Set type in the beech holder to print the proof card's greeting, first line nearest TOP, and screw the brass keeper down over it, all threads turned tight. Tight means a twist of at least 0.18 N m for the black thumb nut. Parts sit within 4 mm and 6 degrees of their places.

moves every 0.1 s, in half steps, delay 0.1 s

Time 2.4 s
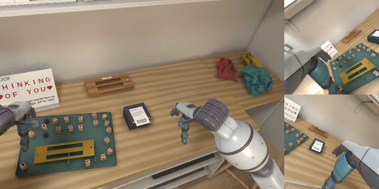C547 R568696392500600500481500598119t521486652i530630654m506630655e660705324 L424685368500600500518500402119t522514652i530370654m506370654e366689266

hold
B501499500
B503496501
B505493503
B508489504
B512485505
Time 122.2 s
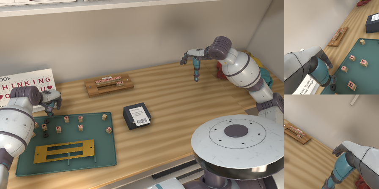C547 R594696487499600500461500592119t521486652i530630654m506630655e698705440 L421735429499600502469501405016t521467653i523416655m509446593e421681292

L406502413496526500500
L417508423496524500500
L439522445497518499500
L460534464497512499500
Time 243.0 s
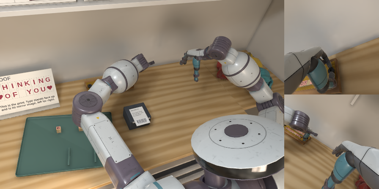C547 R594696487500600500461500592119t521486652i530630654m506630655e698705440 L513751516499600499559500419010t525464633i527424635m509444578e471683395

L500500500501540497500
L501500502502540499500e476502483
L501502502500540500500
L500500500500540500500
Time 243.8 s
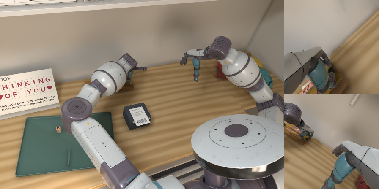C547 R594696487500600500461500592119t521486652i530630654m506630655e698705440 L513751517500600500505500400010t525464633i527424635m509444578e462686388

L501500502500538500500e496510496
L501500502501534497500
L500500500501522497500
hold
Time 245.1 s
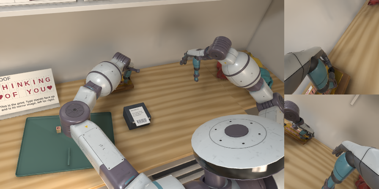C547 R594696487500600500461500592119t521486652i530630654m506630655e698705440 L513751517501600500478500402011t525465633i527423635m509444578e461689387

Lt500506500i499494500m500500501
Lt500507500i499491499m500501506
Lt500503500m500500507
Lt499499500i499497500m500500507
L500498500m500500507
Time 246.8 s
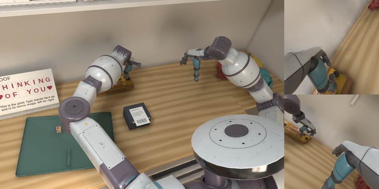C547 R594696487500600500461500592119t521486652i530630654m506630655e698705440 L513740517500600499478499402019t524469633i525414635m509445593e461684387

hold
Lt501503505i500495507m500500505
Lt500514515i501481517m499498525
Lt501530519i505466518m498473550
Lt499537513i505468510m500434553
Lt498530504i507478502m501436534
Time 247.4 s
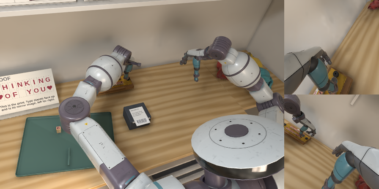C547 R594696487500600500461500592119t521486652i530630654m506630655e698705440 L513740517500600499478499402046t524484648i526394653m507442621e461684387

Lt497516499m503454511
Li503495499m501479500
Lm501490499
Lt500497501i501504501m500501499
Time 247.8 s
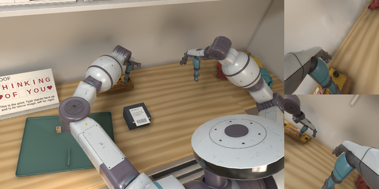C547 R594696487500600500461500592119t521486652i530630654m506630655e698705440 L513740517500600499478499402119t522513652i533371654m509374655e461684387

L500498500500496500500t500494501i500508501m500508500
L500496500500490500500t500490501i500510501m500511500
L502498499500472500500t499489501i500510500m500511500
L504500498500452500500t499489500i500510500m500511500
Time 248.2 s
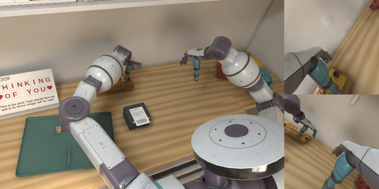C547 R594696487500600500461500592119t521486652i530630654m506630655e698705440 L513740517500600499481499402108t522507653i533379655m509378655e461683387

L504500500501432502500t500490500i500510500m500511500e515498513
L504500500501418502500t500490500i500510500m500511500
L504504500499410503500t500490500i500510500m500511500
L504498500500404504500t500490500i500510500m500511500e565480546
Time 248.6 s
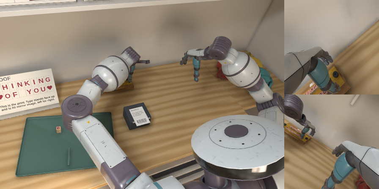C547 R594696487500600500461500592119t521486652i530630654m506630655e698705440 L513740517501600499525499403082t521494653i533392655m509392655e464682389

L504498500500402504500t500490500i500510500m500511500
L504500500500402504500t500491500i500511500m500511500e594488559
L504502500500404504500t500491500i500511500m500511500e606484561
L504500500498406505500t500491500i500511500m500511500
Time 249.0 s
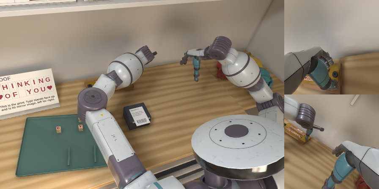C547 R594696487500600500461500592119t521486652i530630654m506630655e698705440 L514740517501600500581499441056t521482654i533405655m509406655e478680399

L504498498498418505500t500490500i500506500m500505500
L504500498499434503500t500490500i500506500m500504500e590506538
L501500497499458503500t500498499i500504499m500502499
L501498497499478503500t500500499i500502500m500501500
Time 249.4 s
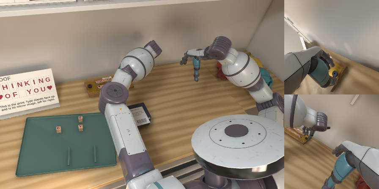C547 R594696487500600500461500592119t521486652i530630654m506630655e698705440 L514740517500600500600500496035t521471654i533415655m509416655e498680409

Lt500498500i500501500m500501500
Lt500498500i500501500
Lt500494499i500503499m500502499
Lt500499500i501500500m500501500
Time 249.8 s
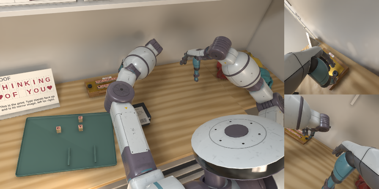C547 R594696487500600500461500592119t521486652i530630654m506630655e698705440 L514740516499600500600501506030t521468653i533418655m509417654e502680410

Lt500499500i500501500
Lt500497500i500501500m500502500
Lt500500501i500499500m500499500
hold
L501502502t500501500
L501508502500498500500
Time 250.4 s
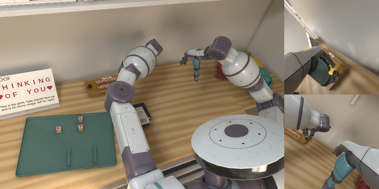C547 R594696487500600500461500592119t521486652i530630654m506630655e698705440 L514740516499600500600501505028t521466654i534418655m509418654e502680410

L499514503
L498518501
L500520500
L500520500
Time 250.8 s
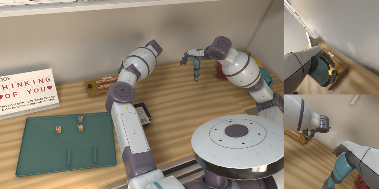C547 R594696487500600500461500592119t521486652i530630654m506630655e698705440 L514742517499600499600501506028t521466653i534418655m509417654e503682411

L500516500
L500512500
L500510500
hold
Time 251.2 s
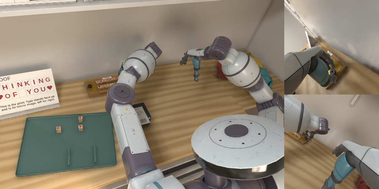C547 R594696487500600500461500592119t521486652i530630654m506630655e698705440 L514746517499600499600501506028t521466653i534418655m509417654e503684411

hold
Lt500499500i500501500m500501500
Lt500496500i500505500m500505500
L500502500
Lt500496500i500505500m500505500
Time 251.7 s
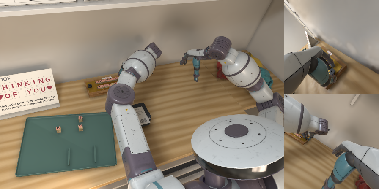C547 R594696487500600500461500592119t521486652i530630654m506630655e698705440 L514746517499600500600501506025t522465653i534419655m509419654e503684411

Lt500497500i500504500m500504500
Lt500501500i500501500m500501500
Lt500497499i499502499m500501499
Lt501493498i499503499m500503498
Lt501491498i499504499
Lm500504499
Li499505499
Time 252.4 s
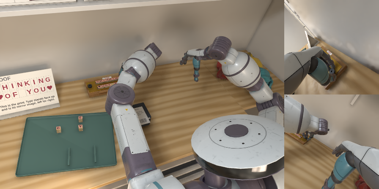C547 R594696487500600500461500592119t521486652i530630654m506630655e698705440 L514747517499600500600501506017t522461653i533424655m509423654e503684411

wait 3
L502500499500524500500t500494499i500504499
L502498499500552500500t500495499i500503499m500503499
L498498496500582500500e393478455
L498500496499602498500t500494498i499504498m500504498
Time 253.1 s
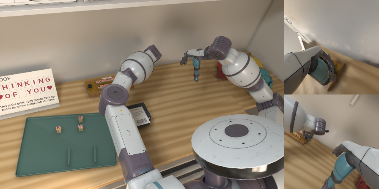C547 R594696487499600500461500592119t521486652i530630654m506630655e698705440 L514747517498600500598502482018t522461653i534423655m509423655e496683408

L498498496501614497500t500493498e371484430
L498500496501616497500t500492498
L498498496501608497500e402506433
L497498499500600496500t499493498i499505499e425502443
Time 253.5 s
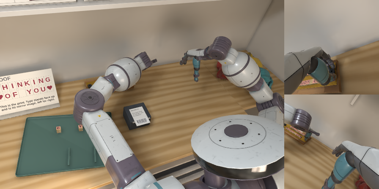C547 R594696487499600500461500592119t521486652i530630654m506630655e698705440 L514747516497600500556502417017t523460653i534423654m509423654e473680396

L497498499500590496500e444504454
L497498499502578495500
L496498502502572495500
L496500502500568496500e488532488
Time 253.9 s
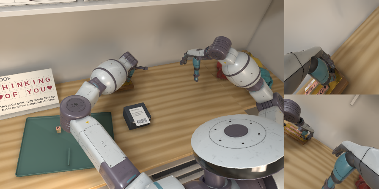C547 R594696487500600500461500592119t521486652i530630654m506630655e698705440 L514747516499600501498501400017t522460653i533423655m509422654e461682387

L498498501501568497500
L498498501501566497500
L498500501499566498500
L499498503499568498500e537554531
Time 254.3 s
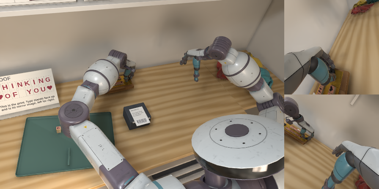C547 R594696487500600500461500592119t521486652i530630654m506630655e699704440 L514747516500600501451501413017t522461653i533423655m509423654e461689386

L499498503499572498500e556560541
L499498503499576498500e580552554
L499500503498572501500t500496499i500502499m500502499
L499500503498566501500t499500500i500501500m500499500
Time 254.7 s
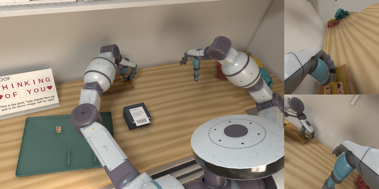C547 R594696487500600500461500592119t521486652i530630654m506630655e698705440 L513746516502600501414503449017t522461653i533423655m509424654e471700394

Lt499501500i500499500
L500500500496488502500m500499500
L496500497497450504500t499500500i500498500m500498500
L498500496500430500500m500498500
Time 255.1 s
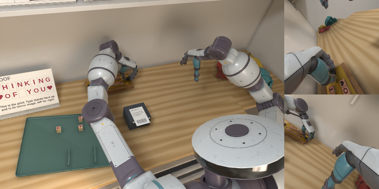C547 R595696487500600500461500592119t521486652i530630654m506630655e698705440 L513746517502600500409501459021t522464653i534422655m509422654e481700400

L501500497502424499500t500503500i500497500m500497500
L503500496502422499500t500502500e428488449
L504500498502424499500i500497500m500498500
L502500499502426499500e463484471
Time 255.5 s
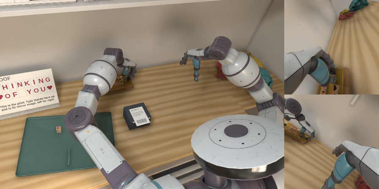C547 R594696487500600500461500592119t521486652i530630654m506630655e698705440 L513746516501600500442501419026t521465653i534419655m509419654e465701389

L502502499502426499500t500501500m500499500
L502502499502426499500
L502500499501424502500
L503500501501422502500
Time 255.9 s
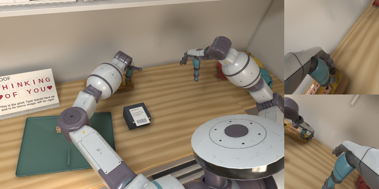C547 R594696487500600500461500592119t521486652i530630654m506630655e698705440 L514747516501600501490501400027t521466653i534418655m509418654e460698385

L504500503501414502500
L502502504501404502500e550484542
L502500504500394504500
L502500504500388504500e596486568
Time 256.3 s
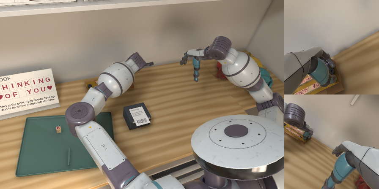C547 R594696487500600500461500592119t521486652i530630654m506630655e698705440 L514747516501600501551500414028t521466653i534418655m509418654e466695391

L504500504500384504500
L502500504498384505500e634496572
L501500502498400505500
L501500502498424505500t500499500i500501500
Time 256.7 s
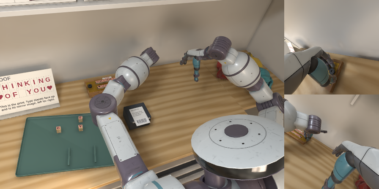C547 R594696487500600500461500592119t521486652i530630654m506630655e698705440 L514747517500600501597500477028t521466653i534418655m509418654e487694404

L500500500498454505500t500496500i500505500m500504500
L500500500497478504500i500505500
L497500499499492503500t500496500i500506500m500504500
Lt500496500m500499500
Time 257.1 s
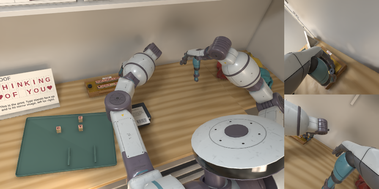C547 R594696487500600500461500592119t521486652i530630654m506630655e698705440 L514747517499600499600501506021t521463653i534422655m509421654e502694410

Li500501499
Lt500498499i499502499m500501500
Lt501496498i499504498m499504499
L500498500500518500500t500499499i499503499m499503499
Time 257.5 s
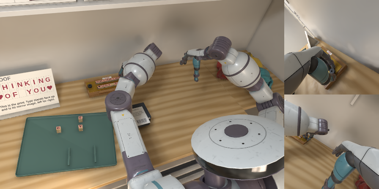C547 R594696487500600500461500592119t521486652i530630654m506630655e698705440 L514747517498600499600502506018t521461653i534423655m509421654e503694411

L500498500500544500500t500498500m500502500e437494477
L499496498500574500500t500498500i500504500
L499496498501600497500t500496499e376494443
L498498496501614497500t501495499i500504499m500503499
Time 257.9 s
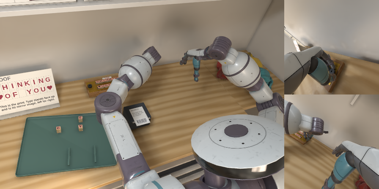C547 R594696487499600500461500592119t521486652i530630654m506630655e698705440 L514747517497600500595502468017t521461653i534424655m509422655e492694406

L496500497501616497500t501494499e382504429
L496500497501610497500t501493498m500503498
L497500499500604496500i499504499e422496442
L497500499500596496500t500492498i499505499m500504499
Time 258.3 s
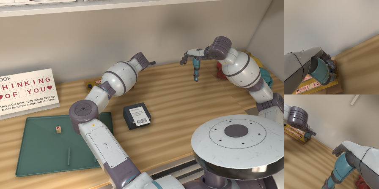C547 R594696487499600500461500592119t521486652i530630654m506630655e698705440 L514747516498600500543501410016t522460653i534425654m509422654e469694393

L498498501502584495500m500505499e459504467
L497498499502576495500
L496498502501574497500
L496500502501572497500
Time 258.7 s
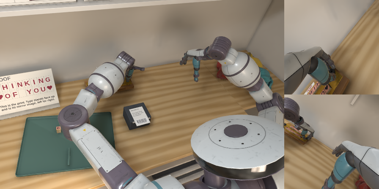C547 R594696487500600500461500592119t521486652i530630654m506630655e698705440 L514746516499600501485501401016t521460653i534425655m509423655e460694386

L498500501500572496500
L498500501498572496500
L498500501499572498500e544516534
L499500503499574498500
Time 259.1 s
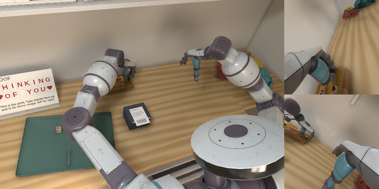C547 R594696487500600500461500592119t521486652i530630654m506630655e698705440 L513746516501600501438501422016t522460653i534425655m509423655e463700388

L497500504498576501500t500494499i499504499m500503499
L497500504498572501500t500498499i500502499m500501499
L499500503498558501500t499500500i500500499m500499500
L500500500498516501500t499501500i500499500
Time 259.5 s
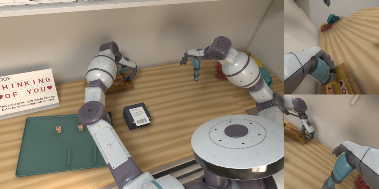C547 R594696487500600500461500592119t521486652i530630654m506630655e698705440 L513746517502600501407502463017t523461653i534424655m509423654e478701398

L500500500498472501500m500499500e462502477
L496500497498440501500t499500499i500499500m500498500
L498500496500428500500t500502500i500497500m500497500
L501502497502422499500t500504500i499494500m500496500e419496444
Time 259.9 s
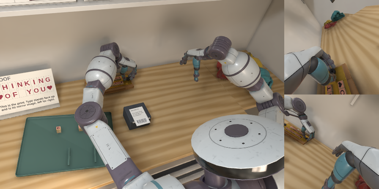C547 R594696487500600500461500592119t521486652i530630654m506630655e698705440 L513746516501600500417501444020t522462653i534423655m509421654e475700396

L503500501502424499500i499493500
L502498499502426499500
L502500499502428499500t500501500i500499500e470486475
L502500499504428498500i500501500
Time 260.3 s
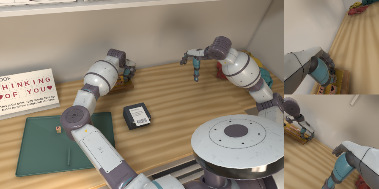C547 R594696487499600500461500592119t521486652i530630654m506630655e698705440 L513746516500600500457500410029t522466653i534416655m509418654e462697387

L502502499502428499500i500502500
L503500501503428501500
L504500503501422502500
L504500503501412502500e539482534
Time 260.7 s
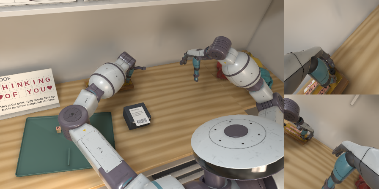C547 R594696487500600500461500592119t521486652i530630654m506630655e698705440 L513746516501600501507501400028t521466653i534418655m509418654e460695386

L504500503501404502500t500501500
L504500503501394502500e575482557
L502500504499386503500
L503498505498382505500
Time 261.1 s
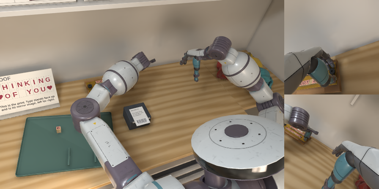C547 R594696487500600500461500592119t521486652i530630654m506630655e698705440 L514747516501600501570500428029t521467653i534418655m509418654e470692394

L504500504498386505500e637500573
L504500503498404505500
L501498502498430505500t500499500i500502500m500502500
L500498500498460505500t500496500i500505500m500505500
